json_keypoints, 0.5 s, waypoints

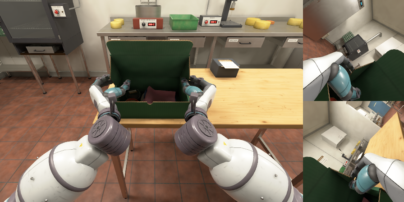R 762 -140 132, 93 37 1, 37 -93 0, 0, tips 23 45 153, 30 65 154, 6 66 153. L 762 130 128, 93 -38 0, -38 -93 0, 60, tips 22 -18 153, 29 -99 155, 6 -98 154. Base. Head 0 37. Camera 262 0 413, 80 0 -60, 0 -100 0
{"right": {"points": [650.1, -184.2, 130.5, 758.0, -130.8, 131.6, 765.4, -149.7, 131.5], "thumb": [22.5, 44.7, 153.1], "index": [29.5, 65.0, 154.3], "middle": [6.0, 65.9, 153.3]}, "left": {"points": [651.2, 175.6, 128.5, 747.2, 93.2, 128.1, 777.4, 167.1, 128.4], "thumb": [21.5, -18.0, 153.4], "index": [29.4, -98.5, 154.8], "middle": [6.0, -98.0, 154.4]}, "base": [0.0, 0.0, 0.000], "head": [-0.001, 0.650]}

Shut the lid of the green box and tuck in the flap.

{"right": {"points": [650.7, -184.0, 129.7, 758.6, -130.4, 130.6, 765.9, -149.0, 130.6], "thumb": [22.5, 54.7, 150.1], "index": [29.5, 57.0, 152.3], "middle": [6.2, 63.3, 152.2]}, "left": {"points": [632.5, 179.1, 129.5, 726.3, 94.2, 128.3, 758.5, 167.7, 128.3], "thumb": [21.7, -17.6, 153.4], "index": [29.4, -98.4, 154.8], "middle": [6.0, -98.5, 154.5]}, "base": [0.1, 0.2, 0.000]}
